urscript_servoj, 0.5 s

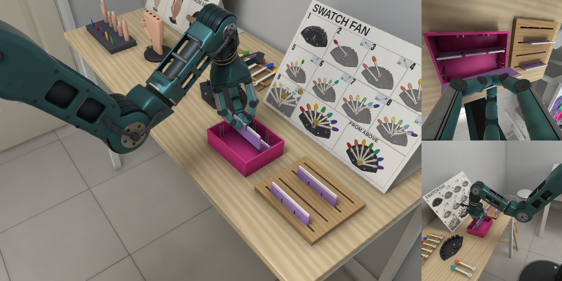R joints 10 26 95 9 -101 125, 521 -123 888, -11 -40 -91, -70 -62 36, 0, tips 0 -7 151, 6 3 152, -9 5 153. Torso joints 673. Base. Camera -47 -508 1474, 55 47 -69, 62 -78 -4
servoj([0.1749, 0.4578, 1.6607, 0.1545, -1.7631, 2.1763])
rq_move(255)
set_thumb([0.000, -0.007, 0.151])
set_index([0.006, 0.003, 0.152])
set_middle([-0.009, 0.005, 0.153])
set_torso([0.673])
set_base([0.000, 0.000, 0.0000])

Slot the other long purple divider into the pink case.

servoj([0.1677, 0.4669, 1.6227, 0.1556, -1.7538, 2.1828])
rq_move(232)
set_thumb([0.000, 0.008, 0.141])
set_index([-0.016, -0.009, 0.134])
set_middle([0.016, -0.009, 0.134])
